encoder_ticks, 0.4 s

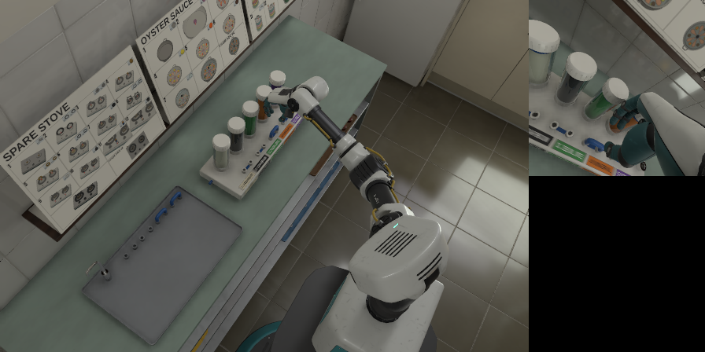R joints 25 49 71 51 -64 -11, 511 -585 177, 2 0 -100, 100 -8 2, 28, tips 15 25 124, 24 68 125, 6 68 125, -10 40 66, -22 40 59. Torso joints 452. Base. Camera 113 361 1485, 20 -47 -86, -86 -51 8
2337,2602,2850,2624,1316,1919,28,15,25,124,24,68,125,6,68,125,-10,40,66,-22,40,59,452,0,0,2048

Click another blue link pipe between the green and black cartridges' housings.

2149,2625,3161,2558,1290,2175,28,15,25,124,24,68,125,6,68,125,-10,40,66,-21,39,59,452,0,0,2048
